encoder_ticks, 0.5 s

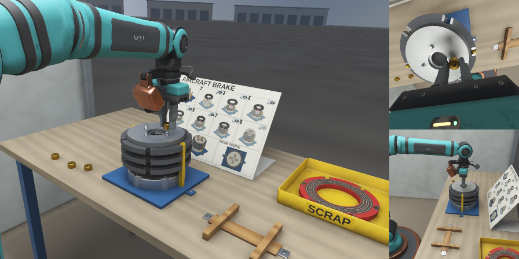R joints 10 -2 98 0 84 -166, 628 -102 195, 0 0 -100, -41 -91 0, 25. Camera -147 -336 482, 92 18 -35, 21 -98 4
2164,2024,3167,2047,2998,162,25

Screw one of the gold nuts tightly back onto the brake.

2163,2024,3173,2051,2991,156,0
